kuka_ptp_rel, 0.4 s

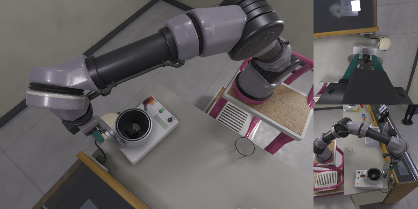R joints 23 44 -11 57 -22 96 -51, 849 -437 306, 0 0 -100, -19 -98 0, 40. Camera 890 -197 823, -39 -26 -88, -59 80 3

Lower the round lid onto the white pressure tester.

PTP_REL {A1 0.03, A2 0.10, A3 0.08, A4 0.77, A5 0.46, A6 -1.10, A7 0.42}
